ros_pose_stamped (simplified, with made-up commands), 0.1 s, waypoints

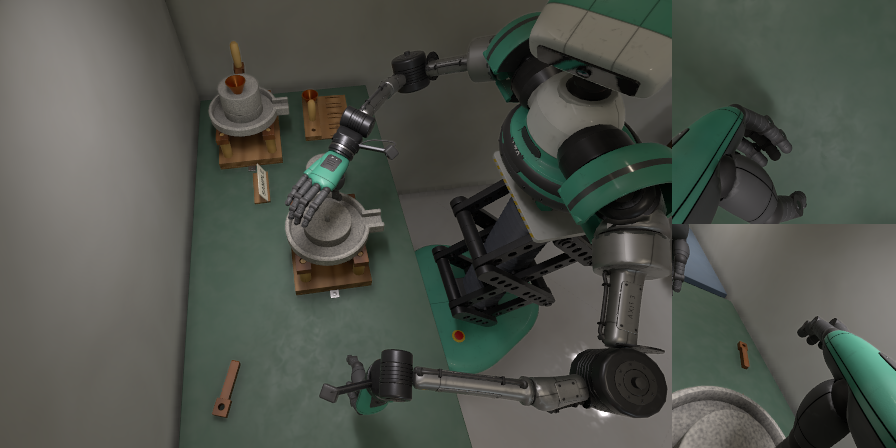R 559 34 233, 31 35 -88, 55 69 47, 96, tips 18 -36 107, 21 130 107, 4 131 109, -12 131 104, -31 125 83. L 537 364 133, 19 -70 -69, -1 -70 71, 42, tips 15 -19 124, 21 -75 125, 4 -75 125, -13 -75 121, -27 -78 109. Base. Camera 595 563 976, -8 -55 -83, -99 14 0
right_pose: {position: {x: 0.5587, y: 0.0337, z: 0.2333}, orientation: {x: 0.324, y: 0.915, z: 0.223, w: 0.089}}
right_gripper: {position: 0.0960}
right_thumb: {thumb_x: 0.0177, thumb_y: -0.0360, thumb_z: 0.1071}
right_index: {index_x: 0.0209, index_y: 0.1296, index_z: 0.1069}
right_middle: {middle_x: 0.0036, middle_y: 0.1305, middle_z: 0.1087}
right_ring: {ring_x: -0.0123, ring_y: 0.1314, ring_z: 0.1039}
right_little: {little_x: -0.0309, little_y: 0.1248, little_z: 0.0832}
left_pose: {position: {x: 0.5373, y: 0.3639, z: 0.1327}, orientation: {x: 0.919, y: 0.032, z: 0.089, w: 0.384}}
left_gripper: {position: 0.0415}
left_thumb: {thumb_x: 0.0146, thumb_y: -0.0187, thumb_z: 0.1240}
left_index: {index_x: 0.0211, index_y: -0.0750, index_z: 0.1254}
left_middle: {middle_x: 0.0042, middle_y: -0.0754, middle_z: 0.1252}
left_ring: {ring_x: -0.0129, ring_y: -0.0754, ring_z: 0.1213}
left_little: {little_x: -0.0273, little_y: -0.0775, little_z: 0.1093}
base: {forward: 0.0000, left: 0.0000, turn_left: 0.000}

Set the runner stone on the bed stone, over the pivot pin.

right_pose: {position: {x: 0.5587, y: 0.0338, z: 0.2333}, orientation: {x: 0.324, y: 0.915, z: 0.223, w: 0.089}}
right_thumb: {thumb_x: 0.0147, thumb_y: -0.0340, thumb_z: 0.1091}
right_index: {index_x: 0.0209, index_y: 0.1266, index_z: 0.1099}
right_middle: {middle_x: 0.0036, middle_y: 0.1265, middle_z: 0.1117}
right_ring: {ring_x: -0.0123, ring_y: 0.1284, ring_z: 0.1069}
right_little: {little_x: -0.0299, little_y: 0.1228, little_z: 0.0862}
left_pose: {position: {x: 0.5374, y: 0.3639, z: 0.1327}, orientation: {x: 0.918, y: 0.032, z: 0.089, w: 0.386}}
left_gripper: {position: 0.0452}
left_thumb: {thumb_x: 0.0146, thumb_y: -0.0157, thumb_z: 0.1240}
left_index: {index_x: 0.0211, index_y: -0.0780, index_z: 0.1254}
left_middle: {middle_x: 0.0042, middle_y: -0.0784, middle_z: 0.1252}
left_ring: {ring_x: -0.0129, ring_y: -0.0784, ring_z: 0.1213}
left_little: {little_x: -0.0273, little_y: -0.0805, little_z: 0.1093}
base: {forward: -0.0005, left: -0.0001, turn_left: -0.001}
